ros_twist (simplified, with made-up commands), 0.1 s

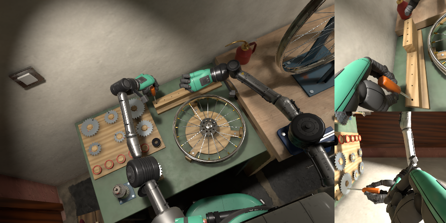R 636 148 260, 52 64 -57, -60 74 28, 0, tips 21 44 80, 17 48 124, 6 44 75, -10 40 66, -23 39 60. L 664 290 180, -1 -7 -100, -70 71 -4, 9, tips 15 -34 124, 24 -61 126, 6 -55 125, -10 -43 56, -22 -42 50. Base. Camera 113 176 1181, 40 5 -91, -12 -99 -11

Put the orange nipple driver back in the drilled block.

right_twist: {linear: {x: 0.000, y: 0.000, z: 0.000}, angular: {x: 0.00, y: 0.00, z: 0.00}}
right_gripper: {position: 0.000}
right_thumb: {thumb_x: 0.000, thumb_y: 0.000, thumb_z: 0.000}
right_index: {index_x: 0.000, index_y: 0.000, index_z: 0.000}
right_middle: {middle_x: 0.000, middle_y: 0.000, middle_z: 0.000}
right_ring: {ring_x: 0.000, ring_y: 0.000, ring_z: 0.000}
right_little: {little_x: 0.000, little_y: 0.000, little_z: 0.000}
left_twist: {linear: {x: -0.002, y: -0.001, z: -0.094}, angular: {x: -0.03, y: -0.03, z: 0.04}}
left_gripper: {position: 0.000}
left_thumb: {thumb_x: 0.000, thumb_y: 0.000, thumb_z: 0.000}
left_index: {index_x: 0.000, index_y: 0.000, index_z: 0.000}
left_middle: {middle_x: 0.000, middle_y: 0.000, middle_z: 0.000}
left_ring: {ring_x: 0.000, ring_y: 0.000, ring_z: 0.000}
left_little: {little_x: 0.000, little_y: 0.000, little_z: 0.000}
cmd_vel: {linear: {x: 0.000, y: 0.000}, angular: {z: 0.00}}
